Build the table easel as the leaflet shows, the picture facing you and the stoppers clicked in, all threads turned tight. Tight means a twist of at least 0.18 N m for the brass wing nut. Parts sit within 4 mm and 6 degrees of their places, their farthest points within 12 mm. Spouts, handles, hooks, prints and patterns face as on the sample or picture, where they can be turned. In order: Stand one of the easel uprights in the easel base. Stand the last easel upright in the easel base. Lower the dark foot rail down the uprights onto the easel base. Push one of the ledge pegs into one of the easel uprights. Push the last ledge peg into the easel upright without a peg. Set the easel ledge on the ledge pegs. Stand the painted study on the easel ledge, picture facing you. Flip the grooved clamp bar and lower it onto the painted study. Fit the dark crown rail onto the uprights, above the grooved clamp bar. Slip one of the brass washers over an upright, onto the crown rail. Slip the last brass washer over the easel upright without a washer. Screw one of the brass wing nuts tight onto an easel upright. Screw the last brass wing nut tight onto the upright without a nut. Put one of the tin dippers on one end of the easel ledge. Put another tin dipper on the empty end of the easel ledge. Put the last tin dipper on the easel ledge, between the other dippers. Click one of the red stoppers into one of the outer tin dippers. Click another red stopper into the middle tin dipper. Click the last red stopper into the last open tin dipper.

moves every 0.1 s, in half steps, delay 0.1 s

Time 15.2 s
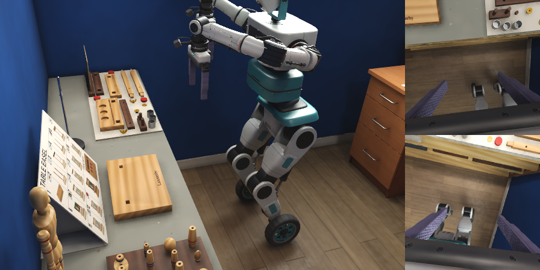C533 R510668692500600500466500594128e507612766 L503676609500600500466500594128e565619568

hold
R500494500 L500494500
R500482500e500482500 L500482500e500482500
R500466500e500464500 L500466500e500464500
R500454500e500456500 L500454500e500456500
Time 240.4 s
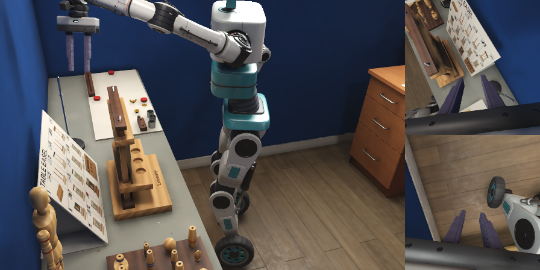C533 R551818735500600500495500400036e586683741 L401636561497594466400500506043e473590565

L513532537503484502500
L518546550505478504500
L521558565506472505500
L525566573508468506500
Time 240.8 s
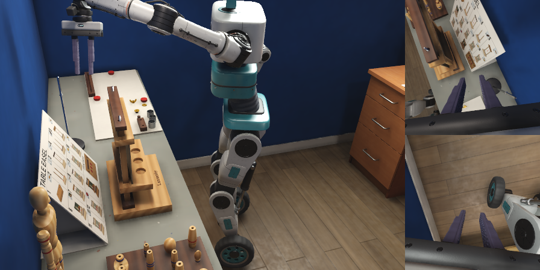C533 R551818735500600500495500400036e586683741 L403643569499595468400498495035e473591563

L527568577509468504500
L527568577509466504500
L526570579508466506500
L526568579508466506500
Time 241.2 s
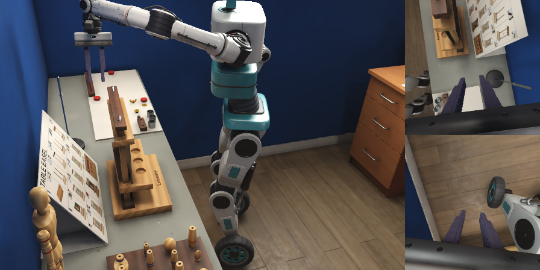C533 R551818735500600500495500400036e586683741 L408656584503596473404495474035e470595564

L527568577509466504500e487514518
L527568577509468504500
L525568578508468506500
L525568578508466506500
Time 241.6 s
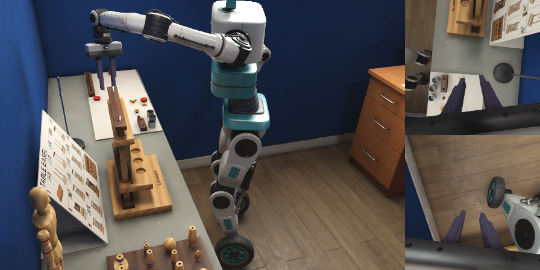C533 R551818735500600500495500400036e586683741 L415673603505598480416493447035e467599567

L525566578508466506500
L526568579508468506500
L525568578508468506500
L525568578509466504500
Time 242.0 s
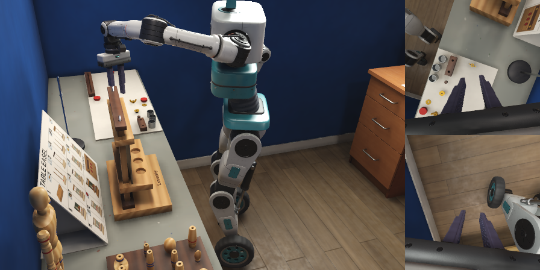C533 R551818735500600500495500400036e586683741 L421689621505599486432493427035e464605574

L525566578509466504500
L525568578508468506500
L523568577508468506500
L524566575508468506500e492526551
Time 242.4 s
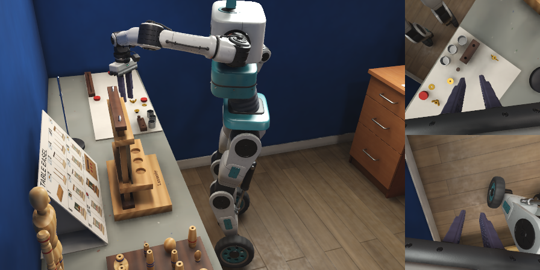C533 R551818735500600500495500400036e586683741 L426704638504600493453496412035e460612583

L522560568508470506500
L518550560506474505500
L512534541505482504500
L507520525503490502500
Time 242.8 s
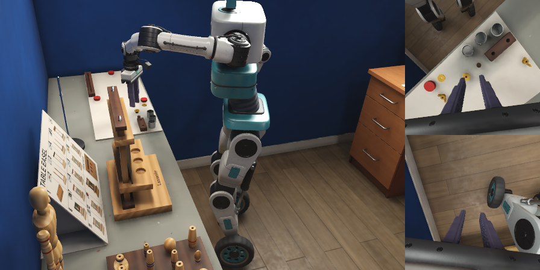C533 R551818735500600500495500400036e586683741 L431717654501600499474499403035e459618593

L503510510
hold
hold
L500500500
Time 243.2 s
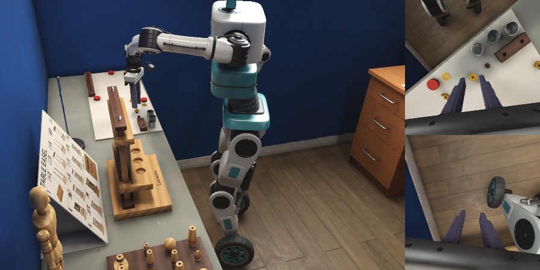C533 R551818735500600500495500400036e586683741 L432720657500600500479500402035e459620595

hold
L500502500
L500508500
L500516500500498500500
L498522499
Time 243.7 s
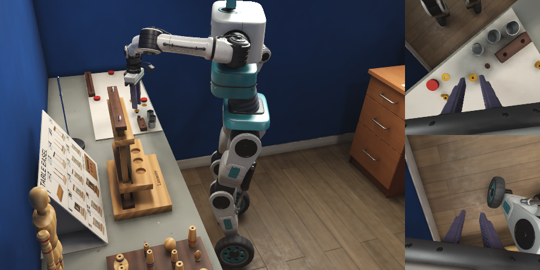C533 R551818735500600500495500400036e586683741 L432721657500600500479500402035e459620595

L498524499
L500524500
L500518500
L500512500
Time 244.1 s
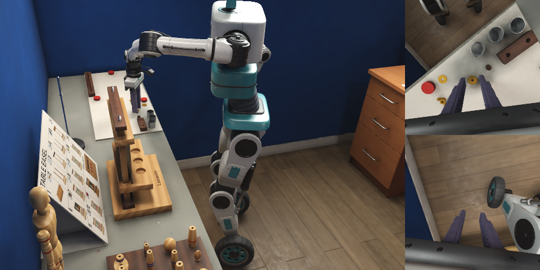C533 R551818735500600500495500400036e586683741 L431726657500600500479500402035e459623596

hold
hold
L500500500499500502465
hold
